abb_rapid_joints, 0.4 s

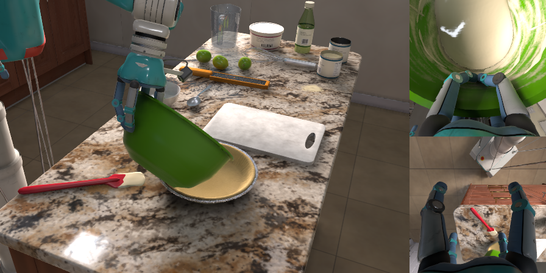R joints 90 16 -64 95 90 -99 6, 352 44 231, 0 0 -100, 0 100 0, 126, tips 0 -73 123, 72 0 123, 0 72 123, -72 0 123. L joints 59 50 -30 71 -103 89 79, 604 322 210, 25 -32 -91, 57 81 -13, 2, tips 0 8 121, 8 0 120, 0 -8 122, -6 0 122. Torso joints 576. Camera 1230 194 598, -77 33 -54, 38 93 3
T_ROB_R: MoveAbsJ [89.9,16.1,-63.9,95.2,90.3,-98.9,6.1], vmax, fine, tool0;
T_ROB_R: g_MoveTo 126.1;
T_ROB_R: Set_thumb [0.0,-72.5,123.2];
T_ROB_R: Set_index [72.4,0.0,123.3];
T_ROB_R: Set_middle [0.0,72.4,123.3];
T_ROB_R: Set_ring [-72.4,0.0,123.3];
T_ROB_L: MoveAbsJ [58.6,49.8,-29.9,71.1,-102.8,88.8,79.5], vmax, fine, tool0;
T_ROB_L: g_MoveTo 1.8;
T_ROB_L: Set_thumb [0.0,7.6,121.4];
T_ROB_L: Set_index [8.1,0.0,119.9];
T_ROB_L: Set_middle [0.0,-7.6,122.0];
T_ROB_L: Set_ring [-6.4,0.0,121.9];
Set_torso [576.4];

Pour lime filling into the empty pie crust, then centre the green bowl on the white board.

T_ROB_R: MoveAbsJ [89.9,16.2,-63.9,95.3,90.3,-98.9,6.2], vmax, fine, tool0;
T_ROB_L: MoveAbsJ [58.0,50.6,-29.2,72.1,-103.3,87.7,81.6], vmax, fine, tool0;
T_ROB_L: g_MoveTo 0.0;
T_ROB_L: Set_thumb [-2.0,-13.4,104.4];
T_ROB_L: Set_index [-4.9,1.0,112.9];
T_ROB_L: Set_middle [-5.0,23.4,95.0];
T_ROB_L: Set_ring [24.6,0.0,91.9];
